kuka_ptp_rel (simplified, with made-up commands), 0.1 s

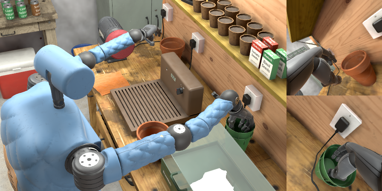R joints 94 6 -84 27 -108 63 -155, 759 -164 119, -9 1 -100, 100 -3 -9, 35, tips 17 24 123, 26 75 125, 6 75 124, -15 74 121. L joints 80 38 -50 38 18 -37 44, 791 572 185, 46 28 -84, -72 -44 -54, 46, tips 17 -15 123, 26 -78 124, 6 -79 124, -15 -79 121. Torso joints 356. Camera -194 -1037 1237, 39 69 -61, 87 -49 0

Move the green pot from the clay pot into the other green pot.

R: PTP_REL {A1 0.01, A2 -0.31, A3 0.09, A4 -0.73, A5 0.12, A6 -0.11, A7 -0.46}
R: GRIP(0.0)
R: SET_thumb({thumb_x 2.2, thumb_y 10.4, thumb_z -7.4})
R: SET_index({index_x -1.1, index_y -6.6, index_z -2.2})
R: SET_middle({middle_x 0.0, middle_y -3.2, middle_z -1.2})
L: PTP_REL {A1 -0.01, A2 0.01, A3 0.00, A4 0.06, A5 -0.02, A6 -0.04, A7 0.03}
L: GRIP(46.6)
